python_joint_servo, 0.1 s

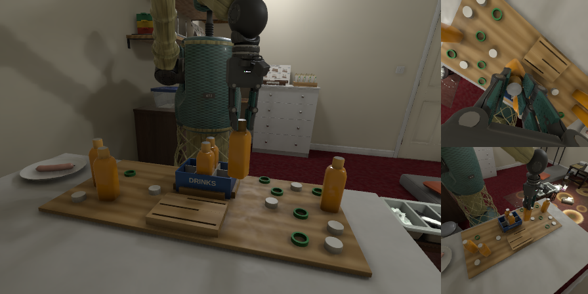R joints 134 -4 30 81 -22 -58 33, 819 70 255, 1 0 -100, 6 -100 0, 25. Torso joints 559. Camera 1374 -22 373, -95 7 -32, 7 100 3
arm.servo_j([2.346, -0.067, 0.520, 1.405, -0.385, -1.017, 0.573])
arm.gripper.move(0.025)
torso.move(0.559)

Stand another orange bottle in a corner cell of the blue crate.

arm.servo_j([2.398, -0.005, 0.541, 1.548, -0.433, -0.970, 0.453])
arm.gripper.move(0.000)
